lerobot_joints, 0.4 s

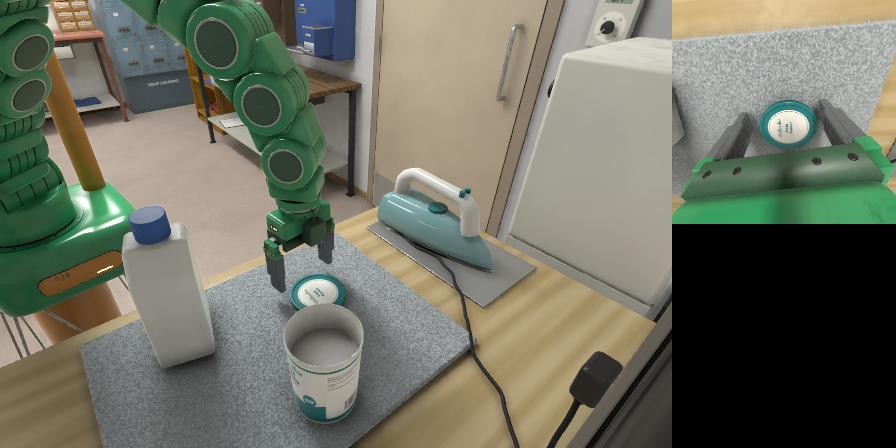R joints -34 12 4 23 -8 17 35, 576 312 39, 0 0 -100, 0 100 0, 94. Camera 977 9 467, -60 57 -56, 69 72 0
{"j1.pos": -34.1, "j2.pos": 12.0, "j3.pos": 3.9, "j4.pos": 23.2, "j5.pos": -8.1, "j6.pos": 17.1, "j7.pos": 34.6, "grip.pos": 100}

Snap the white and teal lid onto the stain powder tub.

{"j1.pos": -33.8, "j2.pos": 12.7, "j3.pos": 3.8, "j4.pos": 23.4, "j5.pos": -8.0, "j6.pos": 16.1, "j7.pos": 34.5, "grip.pos": 100}
